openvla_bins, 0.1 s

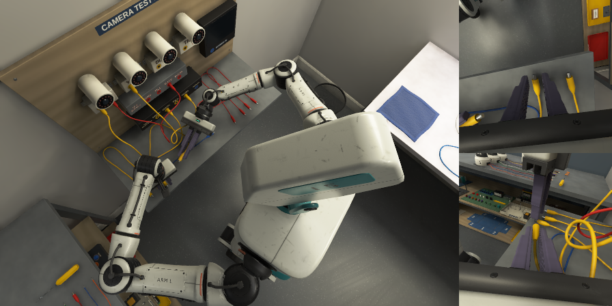R -189 8 1016, -45 89 6, -88 -46 13, 13. L -257 128 1007, -4 34 94, -76 60 -26, 26. Base. Camera 1038, 4 -34 -94

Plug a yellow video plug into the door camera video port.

128 128 128 128 128 128 0 128 130 133 128 127 127 51 128 128 128
